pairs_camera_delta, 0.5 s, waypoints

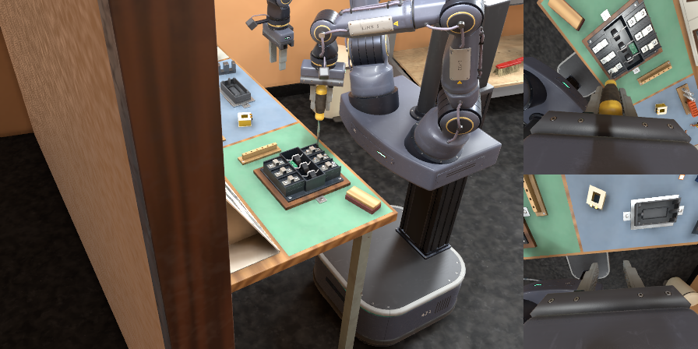R 49 -348 1796, 1 77 64, -48 -56 67, 45. L 158 -188 1553, 0 77 64, -99 -11 13, 29. Base. Camera 1915, 0 -77 -64

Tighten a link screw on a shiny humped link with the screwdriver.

R: position x=+0 y=+0 z=+0 rotation rx=+0.0 ry=+0.2 rz=+0.3 | L: position x=+0 y=+3 z=+0 rotation rx=+0.1 ry=+46.2 rz=+38.7 grip=-29 | base forward=+0 left=+0 turn_left=+0.0
